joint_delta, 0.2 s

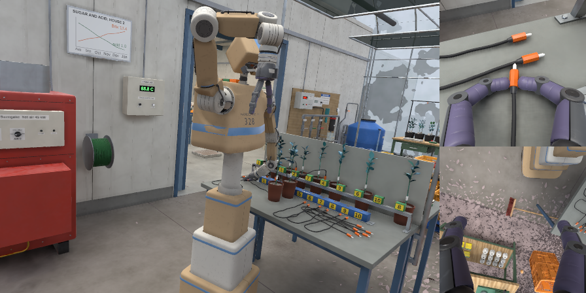R joints -5 146 32 109 -83 59 43, 275 -364 581, 0 0 -100, 0 100 0, 126, tips 0 -74 146, 0 74 147. L joints -6 50 -74 45 -49 -31 -33, -189 635 3, -68 45 -58, 55 83 0, 8, tips 0 14 130, 0 -11 131. Torso joints 679. Base. Camera 648 -1255 625, -49 85 -18, 85 52 9

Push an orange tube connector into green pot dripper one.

L500499500499500501499492t500482486i500527477 B500500500
